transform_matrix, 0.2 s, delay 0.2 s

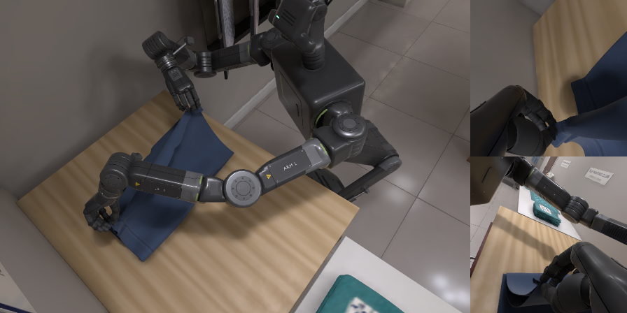R 405 -131 349, -15 27 -95, -13 95 29, 0, tips 15 45 121, 21 58 126, 4 56 125, -13 52 122, -27 53 109. L 746 155 278, 6 40 -92, -84 51 16, 0, tips 17 -46 121, 20 -59 126, 3 -54 124, -12 -50 122, -27 -52 109. Base. Camera 493 651 1110, -15 -56 -81, -94 34 -6
right matrix: -0.979 -0.130 -0.154 0.405 -0.168 0.948 0.270 -0.131 0.111 0.291 -0.950 0.349; gripper: 0.000; thumb: 0.015 0.045 0.121; index: 0.021 0.058 0.126; middle: 0.004 0.056 0.125; ring: -0.013 0.052 0.122; little: -0.027 0.053 0.109
left matrix: -0.533 -0.844 0.064 0.746 -0.763 0.512 0.395 0.155 -0.366 0.162 -0.916 0.278; gripper: 0.000; thumb: 0.017 -0.046 0.121; index: 0.020 -0.059 0.126; middle: 0.003 -0.054 0.124; ring: -0.012 -0.050 0.122; little: -0.027 -0.052 0.109
base: 0.000 0.000 0.000

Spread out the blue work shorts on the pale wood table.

right matrix: -0.988 -0.069 -0.140 0.417 -0.104 0.961 0.255 -0.150 0.116 0.266 -0.957 0.330; thumb: 0.018 0.065 0.111; index: 0.020 0.041 0.119; middle: 0.004 0.048 0.121; little: -0.028 0.054 0.109
left matrix: -0.523 -0.850 0.068 0.752 -0.761 0.501 0.412 0.145 -0.384 0.163 -0.909 0.267; thumb: 0.019 -0.065 0.111; index: 0.020 -0.040 0.118; middle: 0.004 -0.048 0.121; ring: -0.012 -0.051 0.122; little: -0.027 -0.053 0.109
